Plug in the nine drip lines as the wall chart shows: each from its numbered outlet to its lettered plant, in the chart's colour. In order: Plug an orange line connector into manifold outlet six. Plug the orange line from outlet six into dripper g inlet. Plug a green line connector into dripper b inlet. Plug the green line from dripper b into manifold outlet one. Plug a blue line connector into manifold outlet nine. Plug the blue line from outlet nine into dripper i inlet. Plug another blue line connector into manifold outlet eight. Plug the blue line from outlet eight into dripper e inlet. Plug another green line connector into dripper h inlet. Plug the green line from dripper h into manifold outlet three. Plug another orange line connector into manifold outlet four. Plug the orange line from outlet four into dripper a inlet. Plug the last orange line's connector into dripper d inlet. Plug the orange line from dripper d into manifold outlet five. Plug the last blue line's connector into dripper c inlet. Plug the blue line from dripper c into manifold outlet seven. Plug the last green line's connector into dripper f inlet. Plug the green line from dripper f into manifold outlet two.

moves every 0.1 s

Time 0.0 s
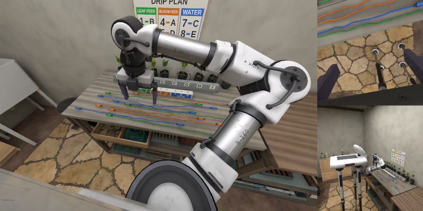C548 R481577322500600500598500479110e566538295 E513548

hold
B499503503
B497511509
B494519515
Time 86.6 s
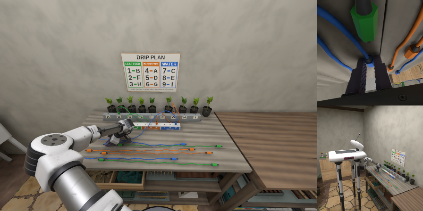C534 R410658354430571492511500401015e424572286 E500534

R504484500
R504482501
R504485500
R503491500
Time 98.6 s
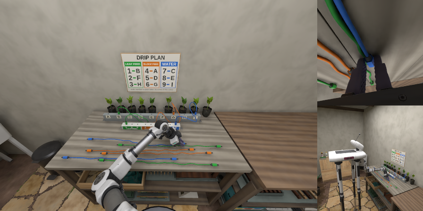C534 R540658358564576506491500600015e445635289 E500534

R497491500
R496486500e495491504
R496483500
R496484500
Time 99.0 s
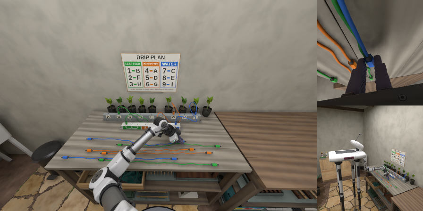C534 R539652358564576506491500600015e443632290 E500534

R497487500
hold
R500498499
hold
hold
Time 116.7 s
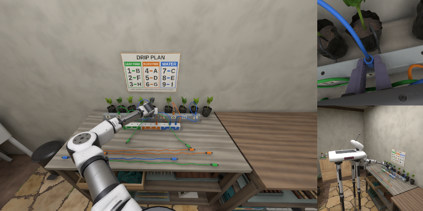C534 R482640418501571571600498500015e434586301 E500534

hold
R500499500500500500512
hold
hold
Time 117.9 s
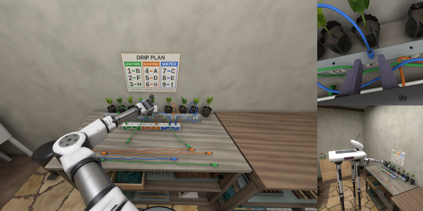C534 R482627409502571571600497501027e429579294 E500534

R510457454479492493500e500459492
R523472453471489489500e511468506
R537490457469488488500e519483519
R545504463468487488500e525495528
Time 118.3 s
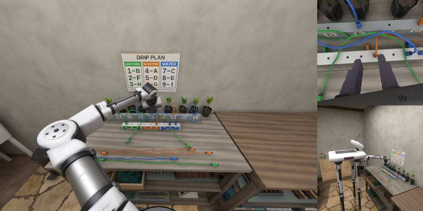C534 R492614390506591542597485518027e432566296 E500534

R548511467468487488500e528504531
R548514470468488488500e529511531
R547514471468488488500e528517529
R548513471468487488500e527521526
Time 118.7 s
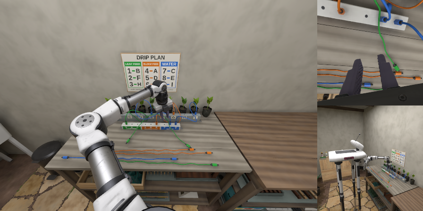C534 R512619377520598499588482544027e444570308 E500534

R549513470468487488500e525524522
R549517471469488488500
R547525473469488488500
R537536478473490489500
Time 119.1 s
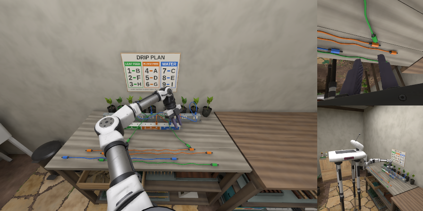C534 R533627365541583462575493566027e454583317 E500534

R522546487481492492500e510540504
R509545495489495495500
R502534498
R500521500
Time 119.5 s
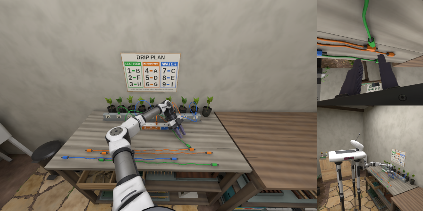C534 R539644361551570450570500572027e457597318 E500534

R500509501
hold
hold
R506502495
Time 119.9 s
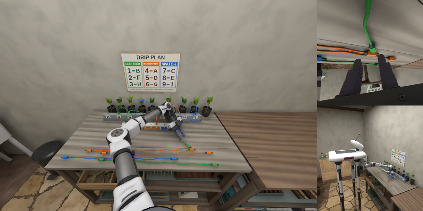C534 R539647361551570451570500572027e457598318 E500534

R513506489500499500500
R519512485
R520516485500499500500
R515519487500499500500e502508499
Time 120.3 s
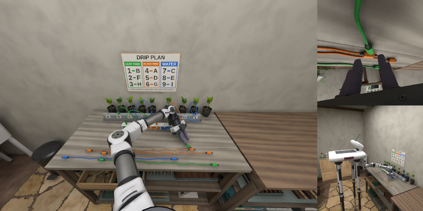C534 R547651356552570451569500573027e458602317 E500534

R508519492
R504514497
R502510499
R500505500
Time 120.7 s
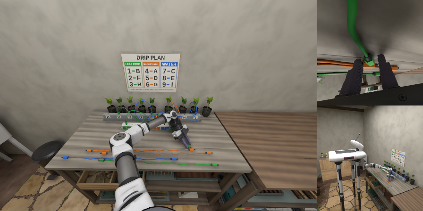C534 R549658354552570451568500573027e459605317 E500534

hold
hold
R500500500500500500473
hold
hold
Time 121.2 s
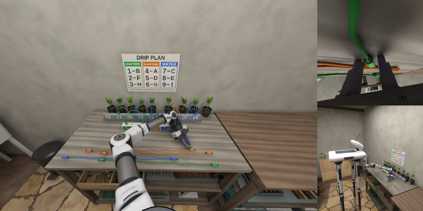C534 R549659354552570451568500573019e459605317 E500534

hold
hold
hold
R499498501
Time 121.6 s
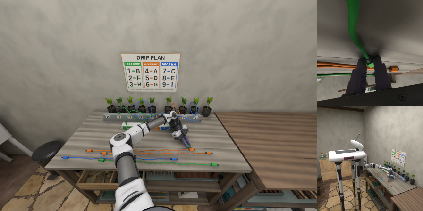C534 R549659354552570451568500573014e459605317 E500534

R498494501
R498488502
R497483503
R497483503
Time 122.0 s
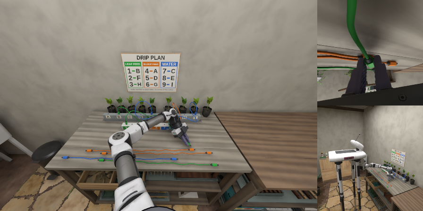C534 R548653355552571452568500573014e458603317 E500534

R498486502
R499491501
R499496501
hold
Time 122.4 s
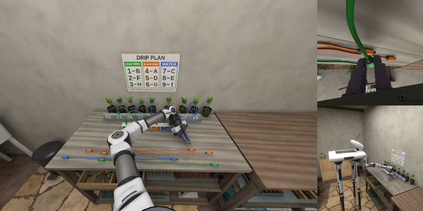C534 R547650355552570451568500573014e457602317 E500534

hold
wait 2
R500486500e498490501
R500470501502500501500e497478503
R500455504508503504500
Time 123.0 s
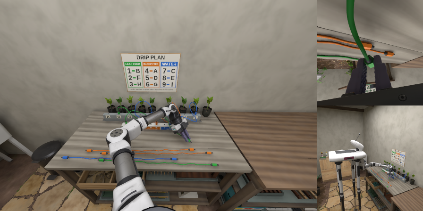C534 R547643356551571452568500573014e457597317 E500534

R500447509516507507500
R501449518523511509500e510447507
R503456528527512511500
R505464536529512512500
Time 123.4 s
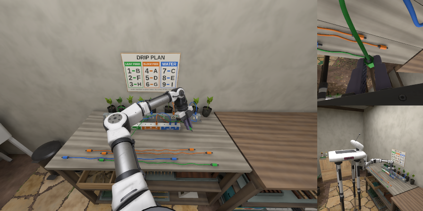C534 R548622363535589471579489561014e461576320 E500534

R505471542530513512500
R504478546531513512500e521466502
R504483549531513512500e520471501
R504487552530513512500e520478501
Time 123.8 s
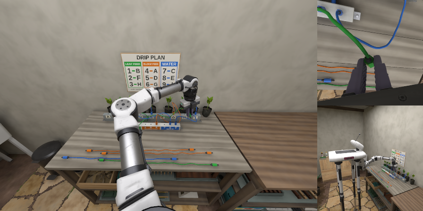C534 R549612382515598509591483537014e470562322 E500534

R504491554530512512500e517485501
R504497555531512512500e515491502
R504505555531513512500e512498503
R503522549531513512500e508508505
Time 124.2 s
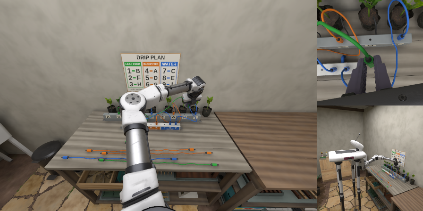C534 R551610406502587549599490513014e478557323 E500534

R502540539529512511500e503517506
R502550522518508507500e502524507
R501550509e503527507
R500539503e503521505
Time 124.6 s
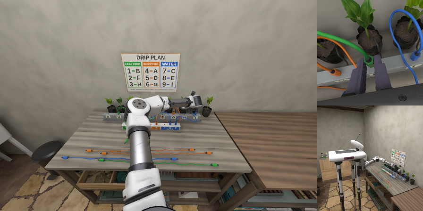C534 R552628417500571571600500500014e479566326 E500534

R500526501e502514503
R500513500e500507501
Re500501500
hold
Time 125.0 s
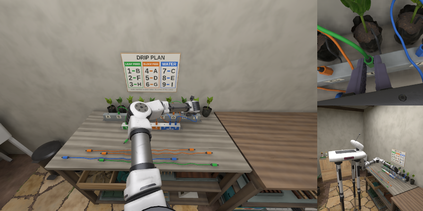C534 R551635417500571571600500500014e480570326 E500534

hold
hold
R501501503501500500500
R501501505
R501503504
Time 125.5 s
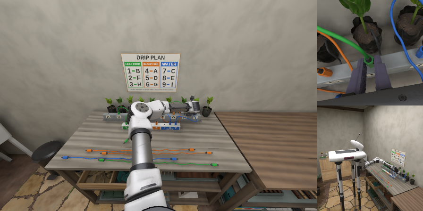C534 R552635418500570571600500500014e481570327 E500534

R500505501
R500509500
R500510500
R500507500
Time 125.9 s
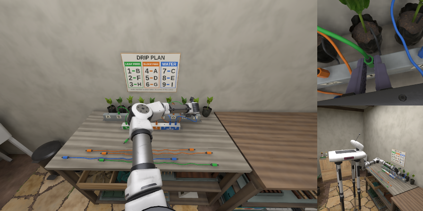C534 R552638419500570572600500500014e481572327 E500534

hold
hold
hold
hold
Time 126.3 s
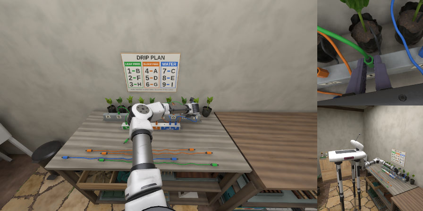C534 R552638419500570572600500500014e481573327 E500534

hold
R500507500
R500512500
R500515500
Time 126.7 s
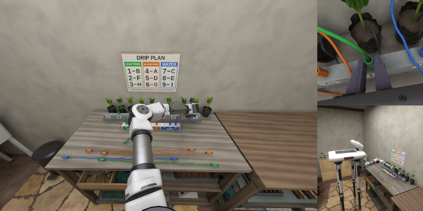C534 R552639419500569572600500500014e481573328 E500534

R500516500
R500514500
R500511499498500500500
R500506500e502497500
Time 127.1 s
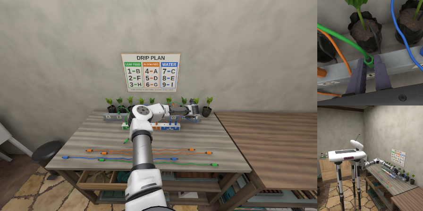C534 R552640419500569573600500500014e481575328 E500534

R500501500
R500500499
hold
hold
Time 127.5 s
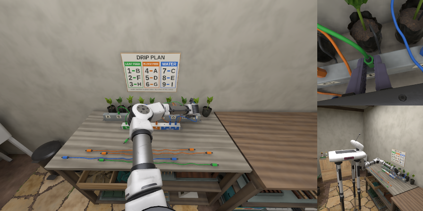C534 R552640419500570572600500500014e481573327 E500534

R500500499499500500513
hold
hold
R500499500500500500500
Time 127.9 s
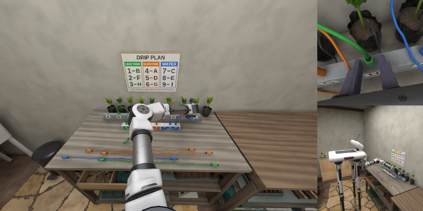C534 R552640418500570571600500500027e481573327 E500534

R500493496
R500483488
R499469478
R499456468e484467489
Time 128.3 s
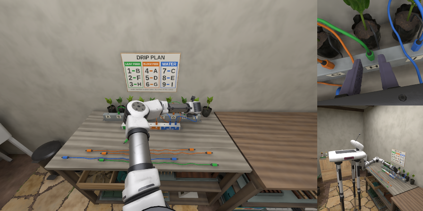C534 R552630411500570572600499500027e478568326 E500534

R492451462495501501497e480459484
R481453459487502503500e472473483
R465465463480504504500e464487482
R447482471477505505500e461493480
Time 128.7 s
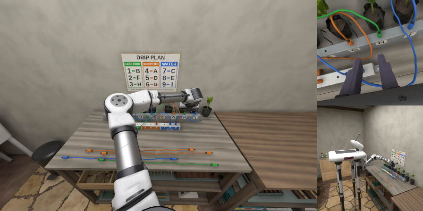C534 R541612395500583556600503495024e466556318 E500534

R435494478475505506500e463496480
R431501483473505506500e470502484
R430505485472505506500e477506488
R429506485472506506500e484507492
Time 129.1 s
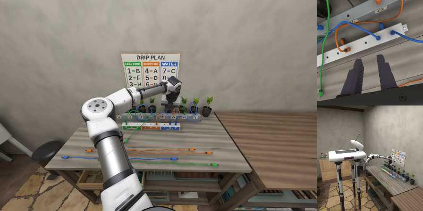C534 R512613387496598521599507486024e453556311 E500534

R429505485471506506500e490508496
R429504485471505506500e498503500
R428503486471505506500e503501502
R428502486472505506500e506505506
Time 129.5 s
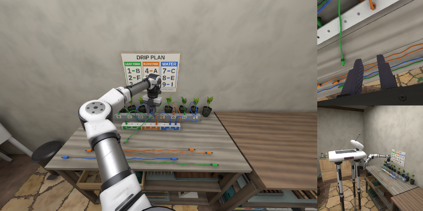C534 R481614380489597480596506474024e450558310 E500534

R429505486473505506500e509508509
R431511487474505506500e515506511
R440524488476505505500e520510515
R453541491479505505500e523525521
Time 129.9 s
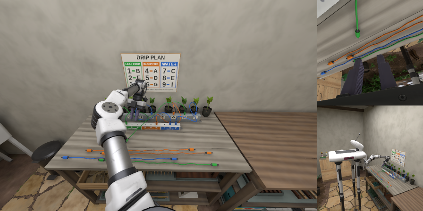C534 R454622374480583448594501466024e455562315 E500534

R470552494484504504500e520535518
R487555498492502503500e513535512
R496548500e508528509
R500536500
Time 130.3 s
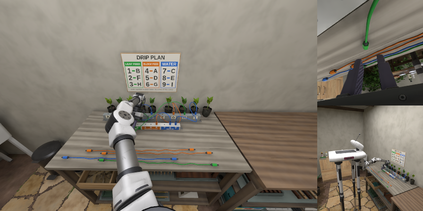C534 R449643373476576440593500463024e462576321 E500534

R500522500
R500509500
hold
hold
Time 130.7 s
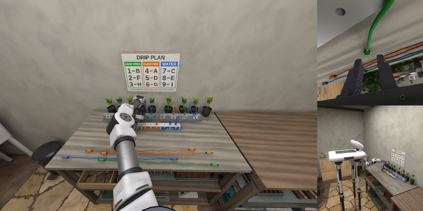C534 R449647373476577440593500463024e462579321 E500534

hold
R495503493502505499500
R489506485504510497500
R485511479506513496500
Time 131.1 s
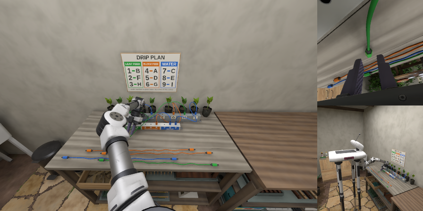C534 R446649369472580446589500454024e455575317 E500534

R485515478506515496500e466478474
R488519483504510497500
R493519489
R497516495
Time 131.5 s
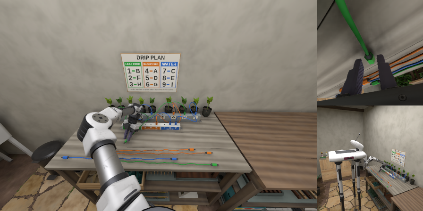C534 R442657362469583454583500444024e445570309 E500534

R499511498500500500476
hold
hold
R500500500
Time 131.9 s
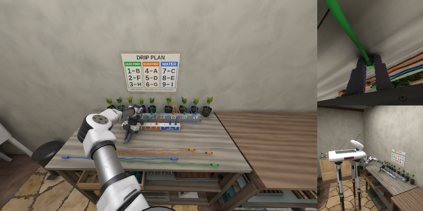C534 R442659362469583454583500444015e444572309 E500534

hold
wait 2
R501496501
R501491502
R502485503
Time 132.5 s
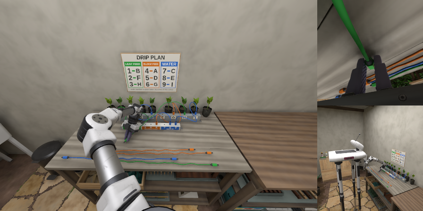C534 R442656363469583454583500444014e444571309 E500534

R502482504
R502484503
R502488502
R501493501
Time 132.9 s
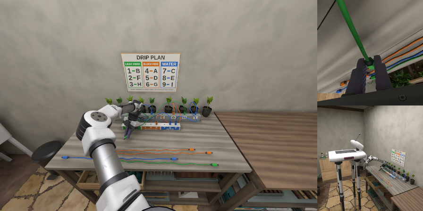C534 R443650364469583454583500444014e445568309 E500534

R501498501e503497502
hold
hold
hold
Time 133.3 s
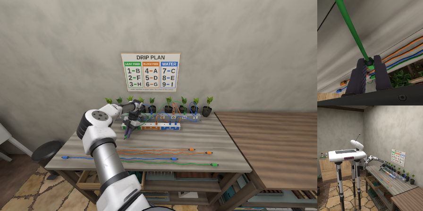C534 R443650364469583454583500444014e446567309 E500534

R499486500
R500471500
R500456501504499499500e497471489
R501448502508497497500e494464482
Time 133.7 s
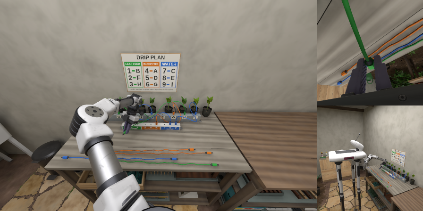C534 R443636364470585457583502445014e445560307 E500534

R504450505517493494500e485464471
R507458510525490492500e472479462
R511464517529489490500e466497461
R514469522530489490500e467511465
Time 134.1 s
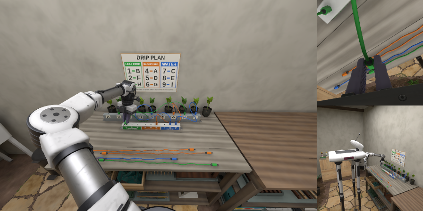C534 R447618370485598488591509459014e435551292 E500534

R517473526530489490500e472517471
R518476528531488490500e476519475
R517483529531488490500e481515478
R516492530531489490500e483516479
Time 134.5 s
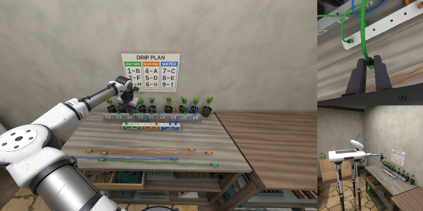C534 R454608382496595532598510481014e425558281 E500534

R512510528530489490500e482524478
R507529523530490490500e481535478
R504544519525492491500e484542483
R503551516519494493500
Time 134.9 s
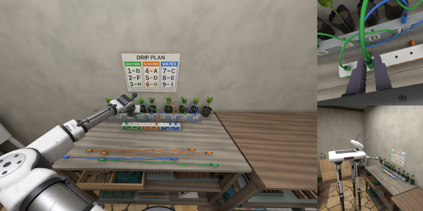C534 R456621392500576565600502498014e418571273 E500534

R502552514511496497500
R501548511e501532507
R501537507
R501524504
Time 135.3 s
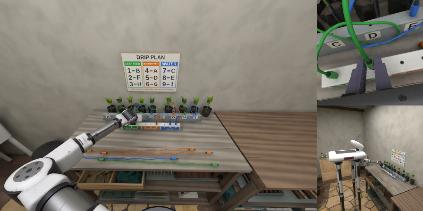C534 R456638396499571570600501500014e417585274 E500534

R500512502
hold
hold
hold
R499503500500500499500
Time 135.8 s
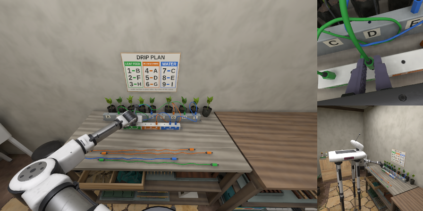C534 R456640396499571570600501500014e418587275 E500534

R499506500501500498500
R499507500
R500506500
R500508500
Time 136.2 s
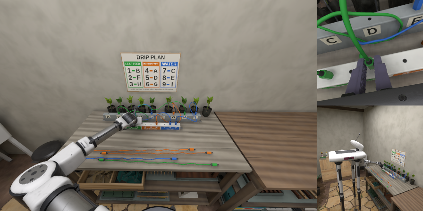C534 R456643396500571571600499500014e417590274 E500534

R500511500
R500508500
hold
hold
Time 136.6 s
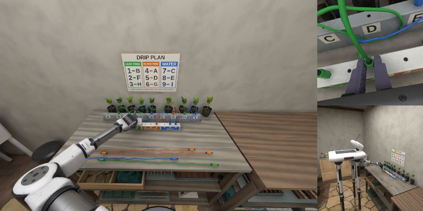C534 R456645396500570571600499500014e417592274 E500534

R500507500
R500511500e501501502
R500514500e501504501
R500515500e501505501
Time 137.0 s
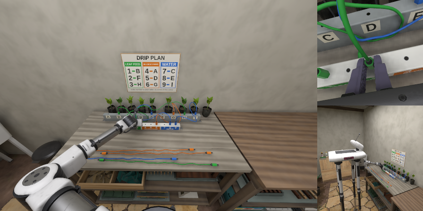C534 R456647397500569572600499500015e417593274 E500534

R500513500
R500511500
R500505500
R500500500
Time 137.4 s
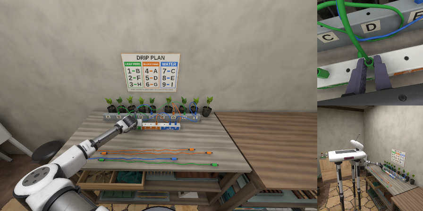C534 R456647396500570572600499500014e418593274 E500534

R501499500498500500500
hold
hold
R500499500500500500512
hold
